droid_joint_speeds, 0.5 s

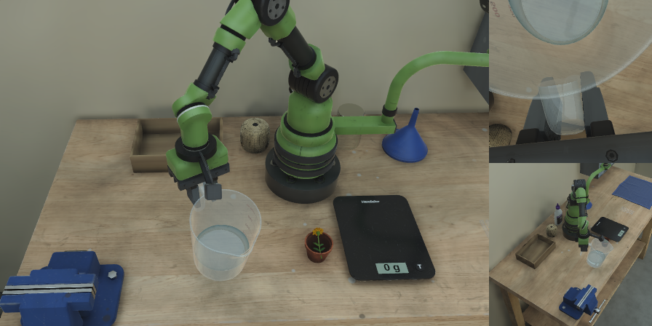R joints 49 31 109 -7 46 -93, 207 -224 169, 5 3 -100, 47 -89 0, 22. Camera 775 -168 775, -73 3 -68, 3 100 0

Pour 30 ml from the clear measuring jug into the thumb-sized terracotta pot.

[-0.33, -0.13, 0.04, -0.54, 0.12, -0.21, 1.00]
